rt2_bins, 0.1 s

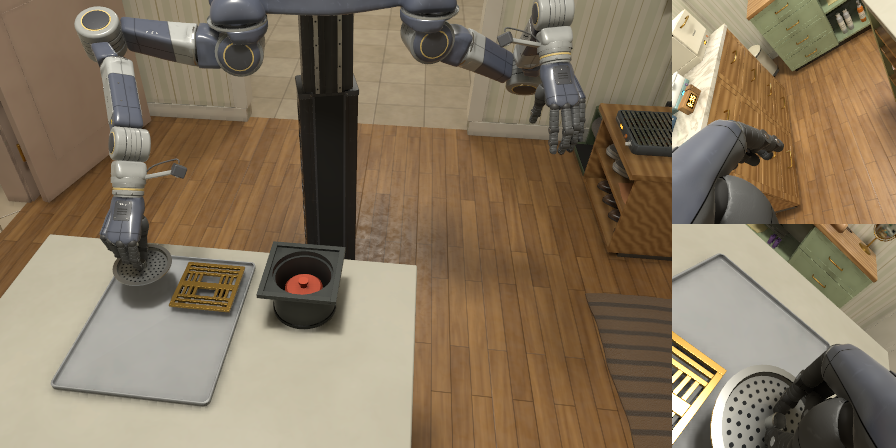R 423 -448 93, 1 0 -100, 98 -22 1, 3, tips 14 33 124, 16 59 126, 7 44 67, -9 40 59, -21 39 53. L 354 398 281, 0 0 -100, -100 0 0, 96, tips 15 12 123, 21 -106 124, 4 -106 125, -13 -107 122, -28 -104 102. Base. Camera 1313 -158 904, -76 9 -65, 13 99 -1

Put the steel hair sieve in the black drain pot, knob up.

0 133 145 135 128 128 128 255 128 128 128 128 128 128 128 128 127 128 128 128 128 128 128 128 128 128 128 128 128 0 128 128 128 128 128 128 128 128 128 128 128 128 128 128 128 128 128 128
